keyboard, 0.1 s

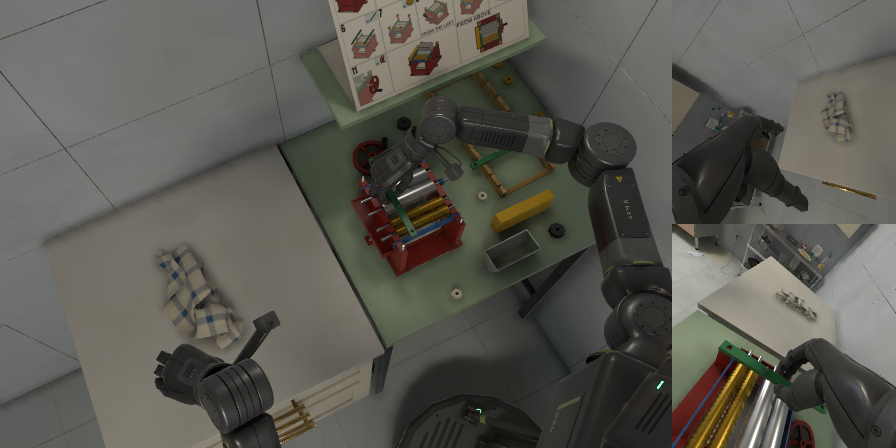R 84 1150 593, 5 100 0, -92 4 -39, 8, tips 15 36 124, 24 59 125, 7 60 125, -10 43 56, -22 42 51. L -232 941 173, 0 100 0, 89 0 -45, 96, tips 15 12 123, 21 -106 124, 4 -106 125, -13 -107 122, -28 -104 102. Base. Camera 1329, -3 91 42, 100 3 0

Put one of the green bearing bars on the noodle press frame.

R> a5 f6 s3 q1 x8
